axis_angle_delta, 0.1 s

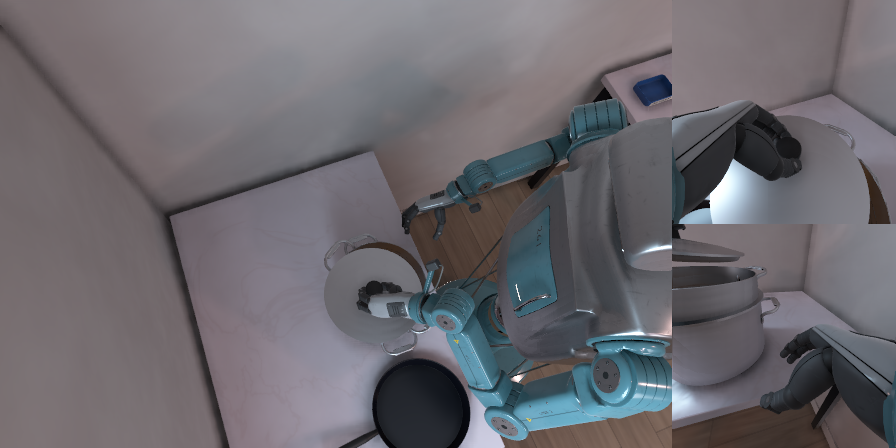R 315 -162 81, 11 61 -79, 98 -18 0, 65, tips 15 7 125, 21 86 125, 4 87 126. L 448 56 259, 24 -52 -82, -91 -41 0, 30, tips 15 -23 124, 21 -70 126, 4 -66 125. Base. Camera 513 338 1380, 3 -36 -93, -100 -8 0

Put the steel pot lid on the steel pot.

right position: 0.0 0.0 0.0; thumb: 0.0 0.0 0.0; index: 0.0 0.0 0.0
left position: -1.6 -2.6 0.2; rotation: -0.36 0.31 -0.88 1.3; gripper: 1.4; thumb: 0.4 -1.9 -0.5; index: -0.1 1.5 -0.4; middle: 0.0 0.3 -0.1
base: 0.0 0.0 0.0
